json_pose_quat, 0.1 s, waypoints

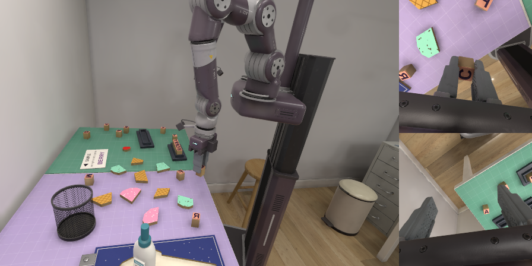R 306 -163 1133, 0 0 -100, 0 100 0, 94. L 213 332 997, 0 -1 -100, -42 -91 1, 23. Base. Camera 154 960 1392, 11 -91 -39, -98 -17 11
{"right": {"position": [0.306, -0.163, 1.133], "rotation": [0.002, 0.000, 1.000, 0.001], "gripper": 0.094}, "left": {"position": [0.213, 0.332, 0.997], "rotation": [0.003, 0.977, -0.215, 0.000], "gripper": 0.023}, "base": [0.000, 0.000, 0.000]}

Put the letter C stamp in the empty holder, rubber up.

{"right": {"position": [0.306, -0.163, 1.132], "rotation": [-0.001, 0.000, 1.000, 0.000]}, "left": {"rotation": [0.004, 0.977, -0.215, -0.001], "gripper": 0.000}, "base": [0.013, 0.006, 0.018]}
